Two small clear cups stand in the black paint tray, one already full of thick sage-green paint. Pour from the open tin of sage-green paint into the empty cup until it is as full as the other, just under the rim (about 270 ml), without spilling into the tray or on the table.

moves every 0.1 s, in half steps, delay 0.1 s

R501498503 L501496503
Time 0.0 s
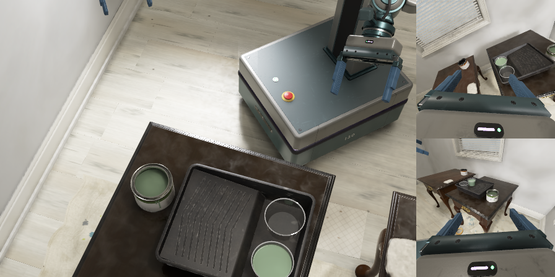C558 R431764516527535410405491469110e496722602 L567742422469544416424542550110e672698477

R501500503 L501500503
R501506503e498508499 L501506503e499512502
R501518503e498520499 L501518503e497524501
R501530503e498534499 L501528503e499534497
R499540502e498542499 L499538502e498544499
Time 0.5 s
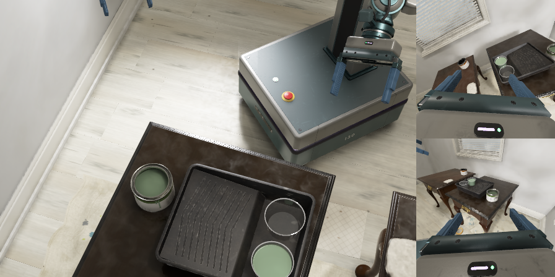C558 R431767516527535410405491469110e496725602 L567744422469544416424542550110e672702478

R499548502e496546499 L499548502e499552504
R499556502e495546496 L499558502e498560512
R501556503e497546497 L501558503e498558512
R501552503e497546497 L501552503e498554506
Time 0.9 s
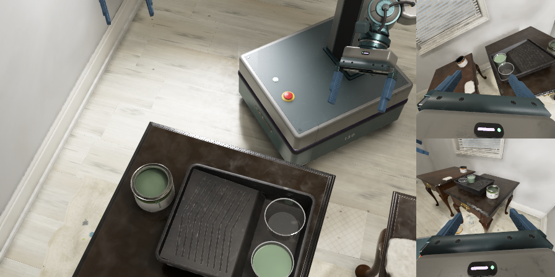C558 R431777516527535410406491468110e495733602 L567754422469545416424542550110e672712479

R502546501e498548499 L501546503e500550500
R502546501e498548499 L501546503e500550500
R501544503e500548500 L502544501e501548498
R499542502e500548500 L502542501e499546497
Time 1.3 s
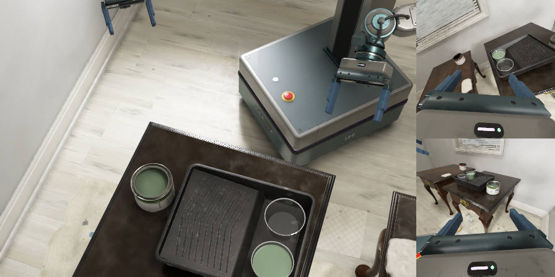C558 R431786516527535410406491468110e495742602 L567763422469544416424542550110e672721479

R499544502e498548499 L501544503e501548498
R501548503e498548499 L501548503e499552502
R501546503e498548499 L501546503e500550500
R501546503e498548499 L501546503e500550500
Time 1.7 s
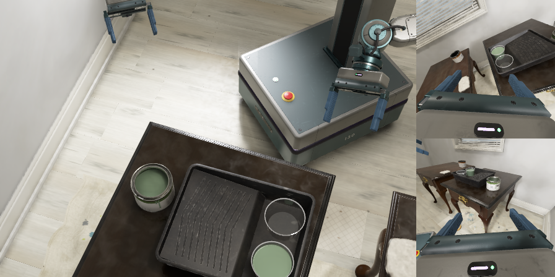C558 R431795516527535410405491469110e495751602 L567772422469545416424542550110e672730479

R499544502e498548499 L501544503e499548497
R501546503e498548499 L501544503e498550499
R500546500e498548499 L499544502e498550499
R502546501e500548500 L500546500e498550499
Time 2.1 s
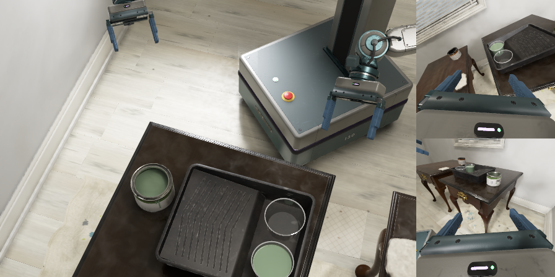C558 R431804516527535410405491468110e495760602 L567781422469545416424542550110e672739479

R502544501e500548500 L502544501e498548499
R501544503e498546499 L501544503e500548500
R501544503e498546499 L501544503e500548500
R499544502e498546499 L501544503e499550502
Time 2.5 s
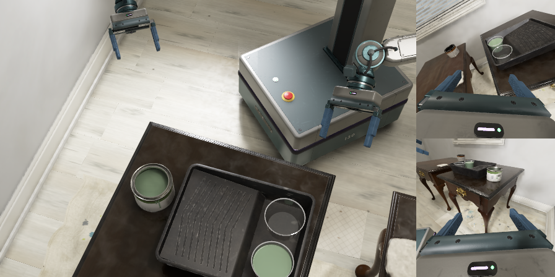C558 R431813516527535410405491468110e495769602 L567790422469545416424542550110e672747479

R499544502e498546499 L499544502e498548499
R499542502e500548500 L499542502e499548497
R501536503e502550501 L502536501e502542490
R501528503e504544501 L502526501e502532488
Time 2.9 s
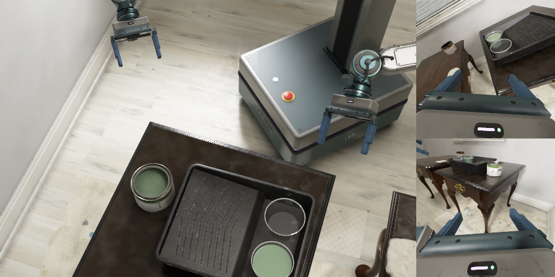C558 R431821516527535410405491469110e496778602 L567798422469545416424542550110e672756478

R502516501e502528501 L501514503e501520492
hold
hold
hold
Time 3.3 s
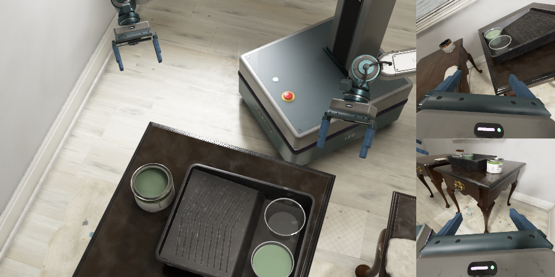C558 R431824516527535410405491469110e496782602 L567801422469545416424542550110e672758477

L485500501499498502500
L465500502501496503500
L434500506504494506500
L408500507505492508500
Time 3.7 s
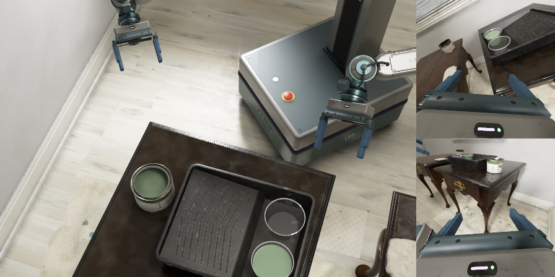C558 R431824516527535410405491469110e496781602 L563802422470545416423541549110e666767483

L388500509507488511500
L380500510507488511500
L377500511507488511500
L377500511507488511500
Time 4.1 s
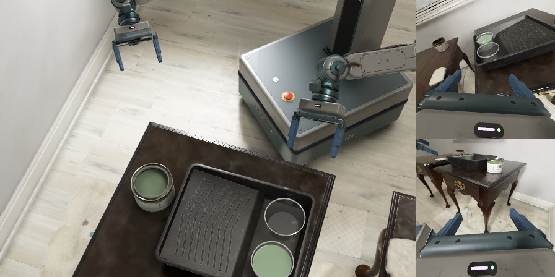C558 R431824516527535410405491469110e496782602 L543802424474546415417535545110e639788499

L377500511508488513500
L375500510508488513500
L376500508509488512500
L376500508507488511500
